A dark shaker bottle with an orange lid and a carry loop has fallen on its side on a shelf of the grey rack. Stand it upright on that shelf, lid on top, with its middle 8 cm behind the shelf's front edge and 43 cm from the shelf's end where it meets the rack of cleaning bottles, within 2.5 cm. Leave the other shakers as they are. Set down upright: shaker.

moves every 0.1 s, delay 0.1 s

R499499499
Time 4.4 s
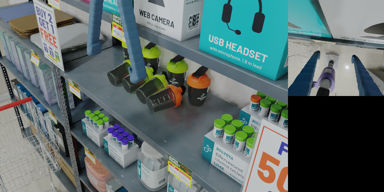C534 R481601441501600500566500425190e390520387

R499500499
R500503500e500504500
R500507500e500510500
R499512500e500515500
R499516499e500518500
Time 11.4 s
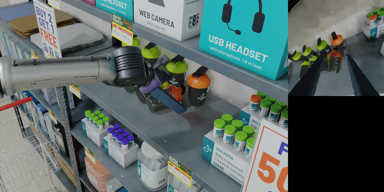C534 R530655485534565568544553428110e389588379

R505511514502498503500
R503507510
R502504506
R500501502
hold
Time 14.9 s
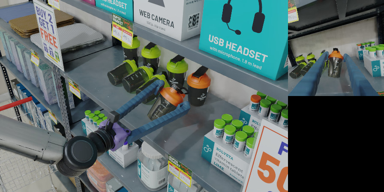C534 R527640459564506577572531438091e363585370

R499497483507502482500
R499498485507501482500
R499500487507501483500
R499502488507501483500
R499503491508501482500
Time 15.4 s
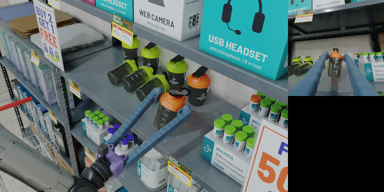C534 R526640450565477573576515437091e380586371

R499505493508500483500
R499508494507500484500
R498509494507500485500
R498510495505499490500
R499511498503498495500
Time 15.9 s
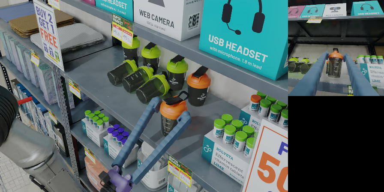C534 R526644446558453566576502435091e416595373

R498507500
R499505501
hold
hold
R500505500499500501500
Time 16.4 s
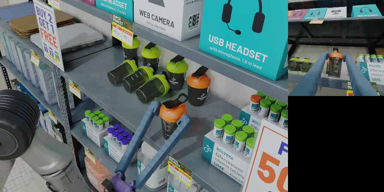C534 R525646445555449566577500436091e427600373

R500505500
hold
R500499499500500500500
hold
hold
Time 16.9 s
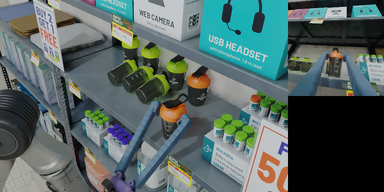C534 R526646445555449566577499436091e427600373

hold
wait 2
R500499499
hold
hold
R499499500
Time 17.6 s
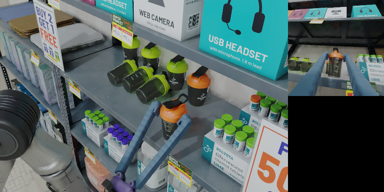C534 R526646445555449566577499436091e427600373

R499499500500500500523
hold
hold
hold
hold
R496501497499499502500
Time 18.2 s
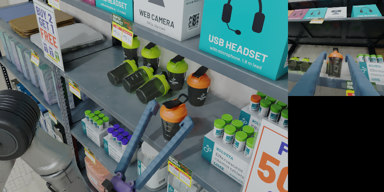C534 R526646445555449566577499436114e427600373

R492503492497498504500
R485501483494497505500
R480498477493495506500
R476495473492494507500
R476494472491494508500
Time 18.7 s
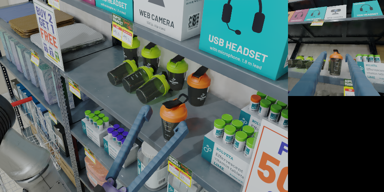C534 R519647437554459573580501441114e415595366

R475492471490494508500
R476490471489494508500
R480491476491495507500
R486493483494496505500
R493495491497498503500
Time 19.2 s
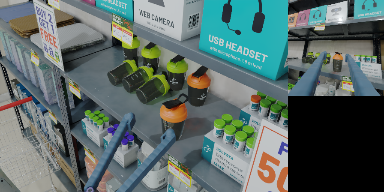C534 R506644422550481585586503450114e383587362

hold
R499498500
hold
hold
hold
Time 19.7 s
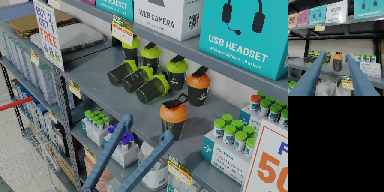C534 R505643422550483585587503450114e382586362

hold
R500498501
hold
hold
hold
hold
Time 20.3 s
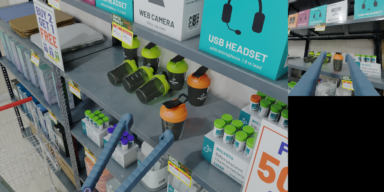C534 R506643422550482585587503450114e382586362

hold
hold
hold
hold
hold
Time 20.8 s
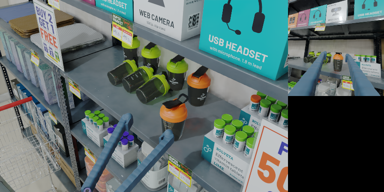C534 R506643422550482585587503450114e382586362

done
